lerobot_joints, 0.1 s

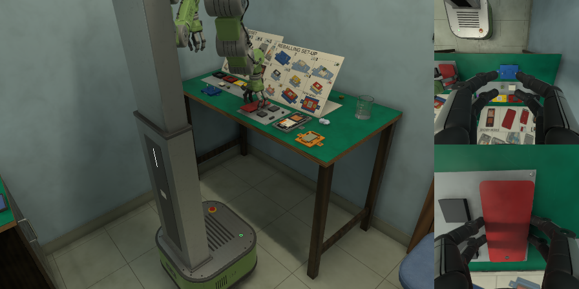R joints -37 22 14 45 151 97 97, 468 99 819, 0 0 -100, -1 100 0, 71, tips 19 -42 143, 18 45 146, -18 44 145, -18 -43 144. L joints 41 -33 91 60 106 164 -25, 352 430 1085, 0 -1 -100, 1 100 -1, 29, tips 18 23 146, 18 -23 146, -18 -22 146, -18 23 146. Torso joints 840. Base. Camera -580 -1045 1585, 47 69 -54, 79 -60 -8
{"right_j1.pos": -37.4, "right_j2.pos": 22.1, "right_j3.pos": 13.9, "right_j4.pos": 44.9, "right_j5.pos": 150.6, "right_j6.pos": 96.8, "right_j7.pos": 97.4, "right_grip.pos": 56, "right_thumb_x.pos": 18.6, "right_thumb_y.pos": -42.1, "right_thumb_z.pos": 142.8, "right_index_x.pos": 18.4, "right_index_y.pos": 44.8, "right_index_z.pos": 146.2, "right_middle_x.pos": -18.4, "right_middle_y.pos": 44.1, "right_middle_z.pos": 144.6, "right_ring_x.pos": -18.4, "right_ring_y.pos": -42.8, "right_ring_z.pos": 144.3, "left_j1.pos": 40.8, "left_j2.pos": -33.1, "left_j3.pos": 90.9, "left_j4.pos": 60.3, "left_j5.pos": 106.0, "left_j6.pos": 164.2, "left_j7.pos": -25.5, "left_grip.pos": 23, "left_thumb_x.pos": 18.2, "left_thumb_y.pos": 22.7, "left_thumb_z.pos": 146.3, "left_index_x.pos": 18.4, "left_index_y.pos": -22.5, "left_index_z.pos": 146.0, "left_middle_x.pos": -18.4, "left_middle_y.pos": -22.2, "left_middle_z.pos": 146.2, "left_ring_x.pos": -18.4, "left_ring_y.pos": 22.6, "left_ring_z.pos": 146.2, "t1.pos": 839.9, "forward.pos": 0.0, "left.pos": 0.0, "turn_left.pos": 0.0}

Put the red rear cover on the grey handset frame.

{"right_j1.pos": -37.4, "right_j2.pos": 21.6, "right_j3.pos": 14.5, "right_j4.pos": 45.4, "right_j5.pos": 150.2, "right_j6.pos": 97.7, "right_j7.pos": 96.9, "right_grip.pos": 45, "right_thumb_x.pos": 18.5, "right_thumb_y.pos": -31.8, "right_thumb_z.pos": 141.0, "right_index_x.pos": 18.4, "right_index_y.pos": 29.8, "right_index_z.pos": 145.2, "right_middle_x.pos": -18.4, "right_middle_y.pos": 27.0, "right_middle_z.pos": 142.7, "right_ring_x.pos": -18.4, "right_ring_y.pos": -27.3, "right_ring_z.pos": 142.9, "left_j1.pos": 40.8, "left_j2.pos": -33.1, "left_j3.pos": 90.9, "left_j4.pos": 60.4, "left_j5.pos": 106.0, "left_j6.pos": 164.2, "left_j7.pos": -25.5, "left_grip.pos": 23, "left_thumb_x.pos": 18.2, "left_thumb_y.pos": 23.4, "left_thumb_z.pos": 146.3, "left_index_x.pos": 18.4, "left_index_y.pos": -22.6, "left_index_z.pos": 146.0, "left_middle_x.pos": -18.4, "left_middle_y.pos": -22.4, "left_middle_z.pos": 145.9, "left_ring_x.pos": -18.4, "left_ring_y.pos": 22.7, "left_ring_z.pos": 146.2, "t1.pos": 839.9, "forward.pos": 0.0, "left.pos": -0.1, "turn_left.pos": 0.0}
